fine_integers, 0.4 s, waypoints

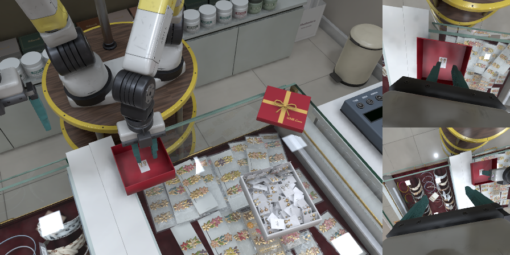R 469 -319 290, 0 0 -100, 0 100 0, 110. L 475 -65 51, 0 0 -100, 10 99 0, 34. Camera 1000 -177 861, -55 26 -79, 42 91 0
46931,-31950,28972,11,-31392,-15,11000,47545,-6521,5106,-1651,-31368,-21,3370

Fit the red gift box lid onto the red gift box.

46922,-31924,28985,10,-31406,7,11000,47323,2160,8187,-3988,-31138,-23,7370
